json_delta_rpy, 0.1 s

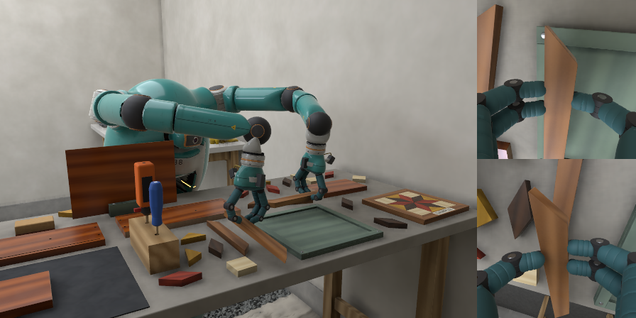R 602 -158 67, 0 -20 -98, 7 98 -20, 21, tips 0 -21 129, 12 18 131, -12 18 131. L 573 153 58, -13 0 -99, 96 -25 -13, 22, tips 0 22 130, 12 -17 130, -12 -17 130. Base. Camera 1265 -806 432, -71 67 -21, 69 72 -1

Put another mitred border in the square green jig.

{"right": {"grip": 0.05}, "left": {"position": {"x": -0.9, "y": -4.7, "z": -7.5}, "rotation": {"roll": -0.4, "pitch": -0.3, "yaw": -0.5}, "grip": 0.06}}
